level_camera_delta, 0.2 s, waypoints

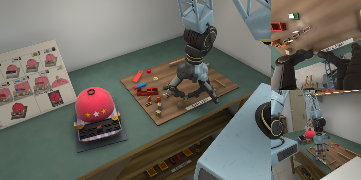R 177 604 664, -7 100 0, 100 7 -3, 11, tips 0 -20 158, 30 116 164, 0 15 160, -30 116 164. Camera 656, -4 64 77, 100 6 0

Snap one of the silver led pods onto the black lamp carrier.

R466474482500496500489t500505497i500494504m500492497r500494504
